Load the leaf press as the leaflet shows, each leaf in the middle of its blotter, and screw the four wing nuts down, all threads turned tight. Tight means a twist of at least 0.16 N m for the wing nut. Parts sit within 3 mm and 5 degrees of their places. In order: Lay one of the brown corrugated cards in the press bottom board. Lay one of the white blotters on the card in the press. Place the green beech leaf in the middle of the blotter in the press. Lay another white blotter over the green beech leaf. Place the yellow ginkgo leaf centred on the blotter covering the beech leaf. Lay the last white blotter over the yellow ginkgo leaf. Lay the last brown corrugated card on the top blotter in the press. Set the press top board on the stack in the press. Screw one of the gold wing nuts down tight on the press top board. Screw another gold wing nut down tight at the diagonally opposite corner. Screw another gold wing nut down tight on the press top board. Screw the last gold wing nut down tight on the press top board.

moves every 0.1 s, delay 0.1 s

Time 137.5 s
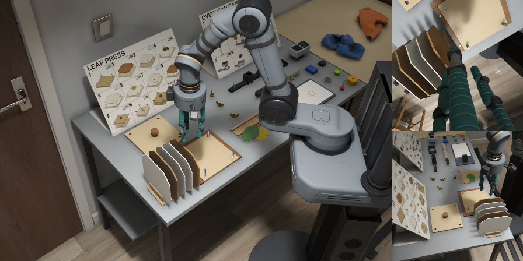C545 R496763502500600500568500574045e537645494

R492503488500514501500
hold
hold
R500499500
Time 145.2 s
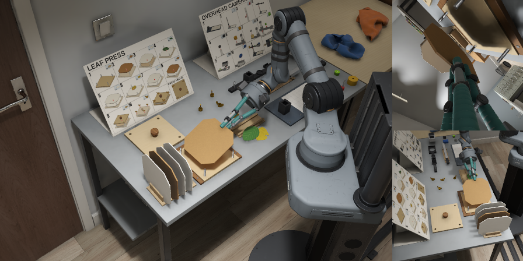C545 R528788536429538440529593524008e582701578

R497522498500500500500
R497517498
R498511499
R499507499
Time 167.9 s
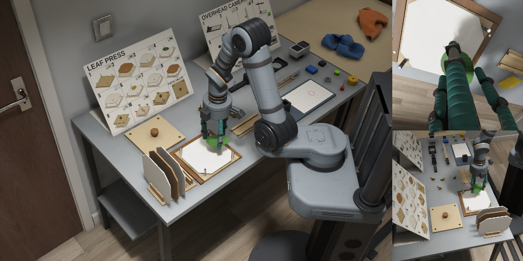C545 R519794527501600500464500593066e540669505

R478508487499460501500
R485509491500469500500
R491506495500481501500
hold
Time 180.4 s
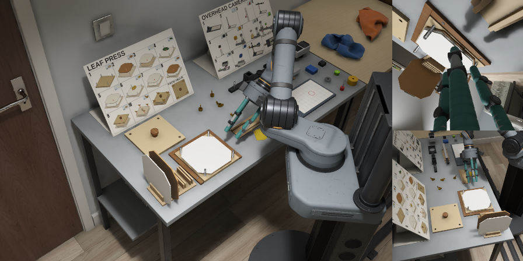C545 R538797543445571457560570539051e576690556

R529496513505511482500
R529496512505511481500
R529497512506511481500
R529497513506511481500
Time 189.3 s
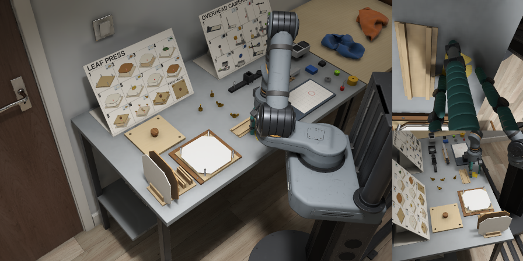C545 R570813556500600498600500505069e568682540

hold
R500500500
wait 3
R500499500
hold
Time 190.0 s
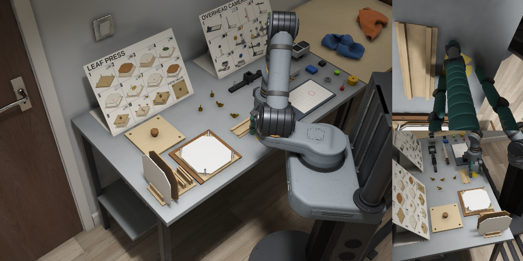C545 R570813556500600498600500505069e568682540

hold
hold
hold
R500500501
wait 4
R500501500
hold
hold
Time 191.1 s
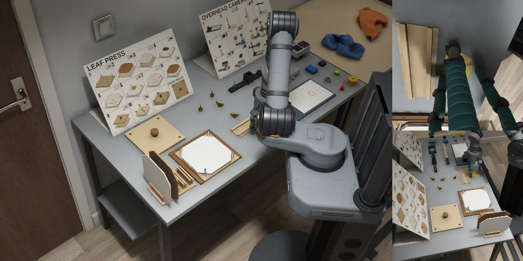C545 R570813556500600498600500505069e568682540

hold
hold
R500500499
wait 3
R500500500500500500496
hold
hold
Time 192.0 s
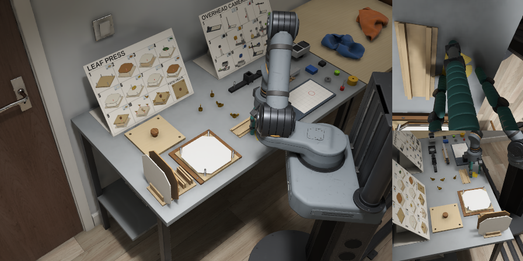C545 R570813556500600498600500505065e568682540

hold
hold
hold
R500494500
R499489500
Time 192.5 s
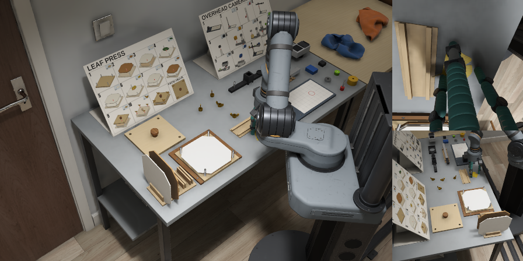C545 R570812556500600498600500505065e568682540

R500492500
hold
R500500500
hold
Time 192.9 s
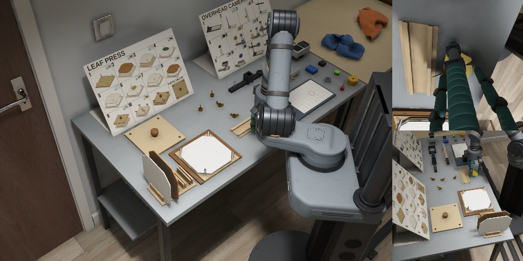C545 R570810556500600498600500505065e568680538

R500499500
R500493500
R499486500
R495478498501497500500
R488474494502493500500
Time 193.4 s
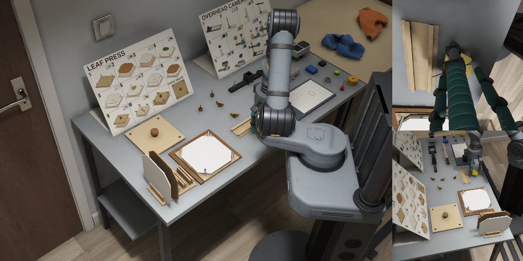C545 R570807556500600498600500505065e568678536

R475476486501486499500
R462482478500479498500
R455487475500475498500
R454490474500474498500
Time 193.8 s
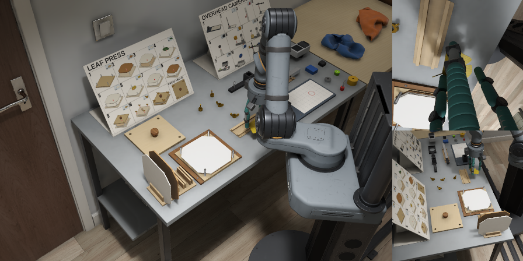C545 R557797549502600500596498529065e557670519

R454493474499474499500
R453496474499474499500
R453499475499475499500
R453500474499475499500
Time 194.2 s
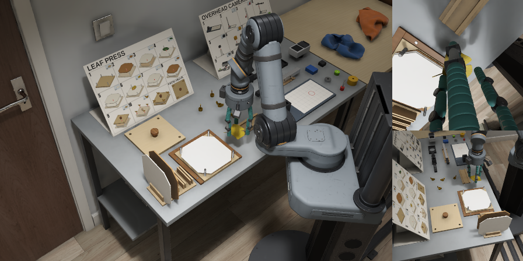C545 R537794538505600501577495563065e545669509

R454501475499475499500
R458503477499477499500
R467507482499482499500
R477509487499487500500
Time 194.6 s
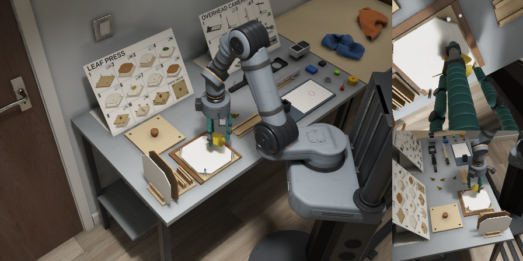C545 R520794529507600502554494584065e537671503

R488506494499493501500
hold
hold
R501500500500500500500
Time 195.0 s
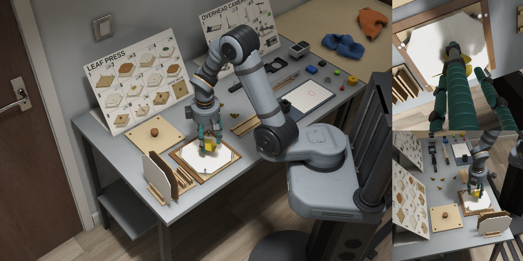C545 R513797526507600502542495590065e532673502

hold
hold
hold
R500507500
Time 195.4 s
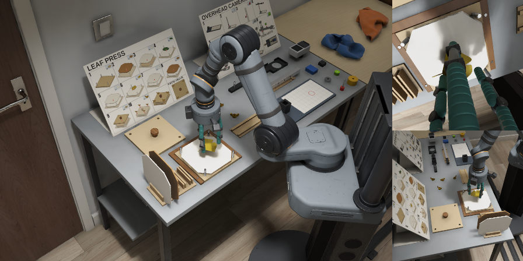C545 R514797525507600502542495590065e532673502

R499515500
R499519500
R499518501
R500513500
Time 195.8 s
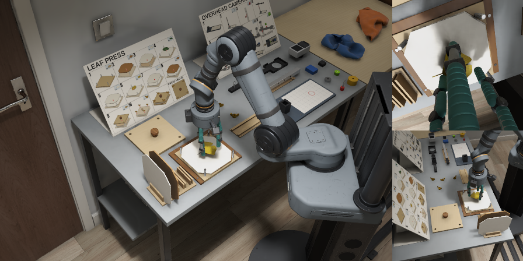C545 R513803525507600502543495590065e528677506

R500508500
R500505500
R500504500500500501506
hold
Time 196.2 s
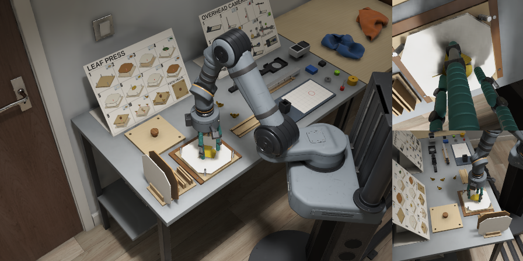C545 R513807526507600502543495590065e527679507

R500501500500500500500
R500500500
hold
hold
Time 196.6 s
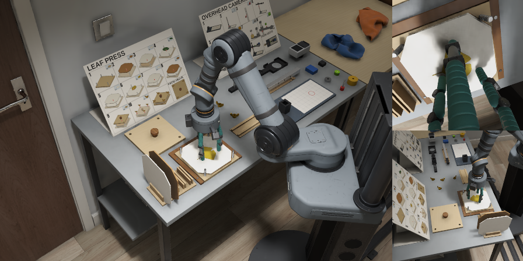C545 R513807526507600502543495590071e527679507

R500488499
R498476497500501500460
R489469488500504501460
R480467477500507501460
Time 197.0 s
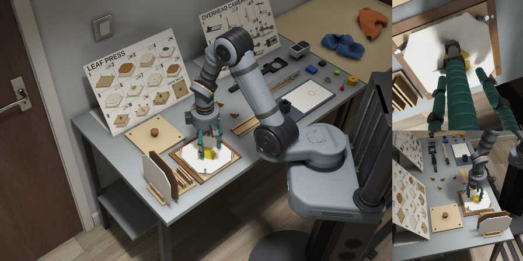C545 R513802525507600502543495590070e529676504

R473467470500508501460
R469467467499509501466
R469467466499510501500
R469468467499510501500
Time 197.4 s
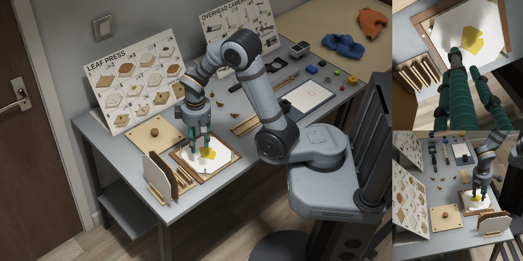C545 R502788514505600501553496585040e532670491

R469468466499510502500
R468468466499510502500
R468468466500510502500
R468470466500509502500
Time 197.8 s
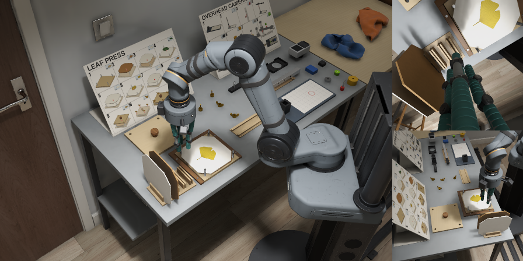C545 R489774500503600500565498576024e533668480

R467477464499510502500
R466485464499510501500
R471494470499508501500
R479500478499505501500
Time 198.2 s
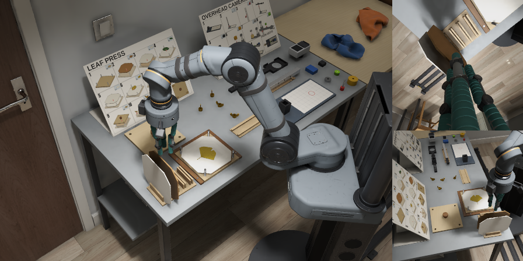C545 R473763483501600500576499565024e527671472

R489502489
R496501497500501501500
hold
hold
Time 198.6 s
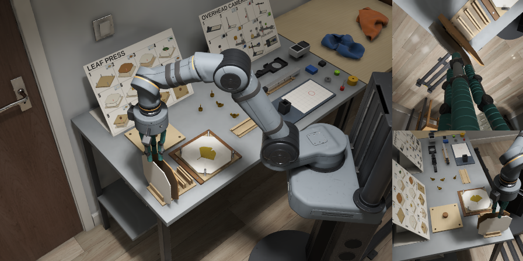C545 R469763479501600499578500562024e525672471

R500508500
R500516500499500501500
R500518500
R500516500
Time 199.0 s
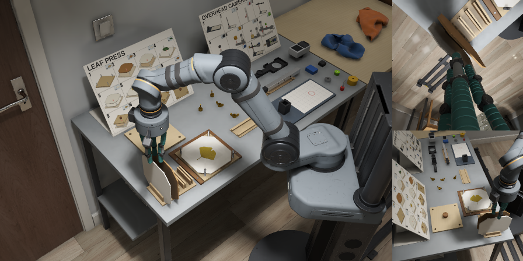C545 R469768479500600499579501562024e524673471

R500514501
R500513500
R500508500
hold
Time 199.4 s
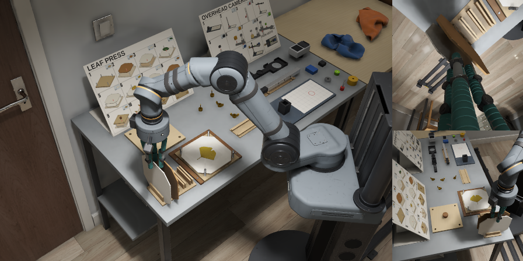C545 R469773479500600499579501562024e523674471

hold
R500499500500500500476
R500500500
hold
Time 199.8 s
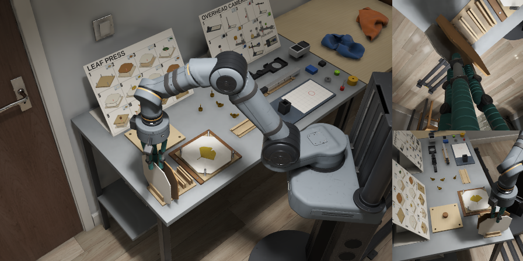C545 R469774479500600499579501562016e523674471

hold
hold
hold
hold
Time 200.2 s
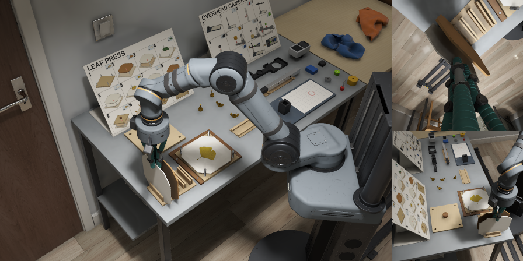C545 R469774479500600499579501562007e523674471

hold
hold
hold
R500490500
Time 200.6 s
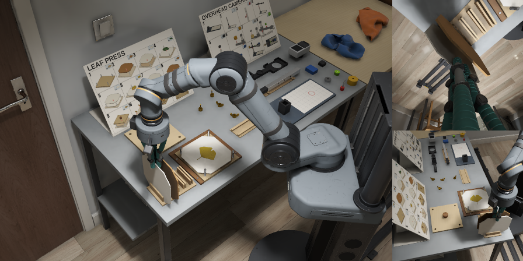C545 R469774479500600499579501562006e522674471

R500479500
R500466500
R501457500500500500500e511493497
R501450500
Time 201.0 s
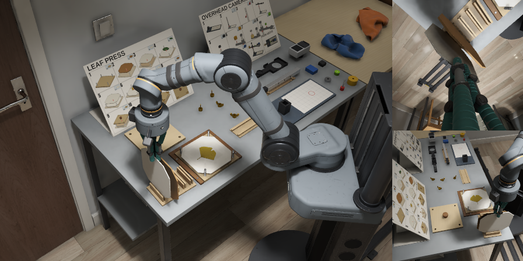C545 R469760479499600499579502562006e527671471

R501447499
R500446500
R501448502
R509456509498500502500
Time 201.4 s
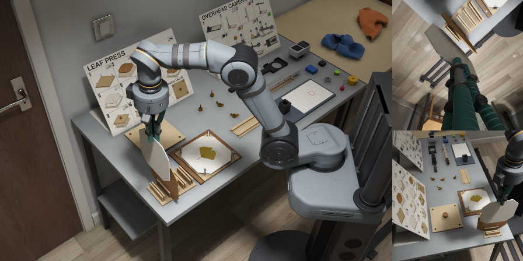C545 R470740479499600499578501562006e529669471

R518467517495500505500
R528483528492500507500
R534497535491500509500
R537506537491499511500
